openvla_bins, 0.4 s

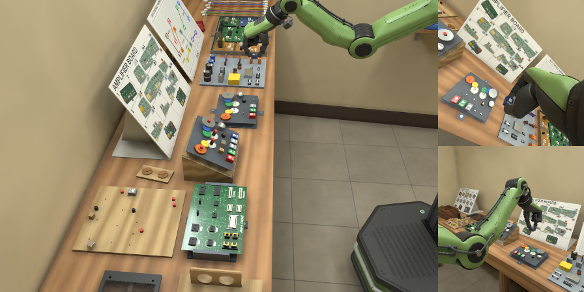R 121 -313 1434, 5 67 74, -99 -7 13, 8, tips 15 31 124, 15 63 125, 7 45 62, -10 42 56. Base. Camera 894, -2 -77 -64

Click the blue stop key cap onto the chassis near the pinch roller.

129 173 167 128 127 127 0 128 128 128 128 128 128 128 128 128 128 128 128 128 128 128
